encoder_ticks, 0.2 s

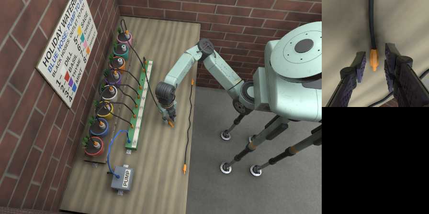R joints 43 109 -74 107 -58 96 117, 625 136 39, -12 11 -99, -74 -68 1, 28. Torso joints 486. Base. Camera 601 621 1131, 6 -45 -89, -99 -13 0
2543,3289,1212,3269,1386,3138,3380,28,486,0,0,2048

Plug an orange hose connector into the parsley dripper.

2545,3279,1198,3280,1373,3125,3378,28,486,0,0,2048
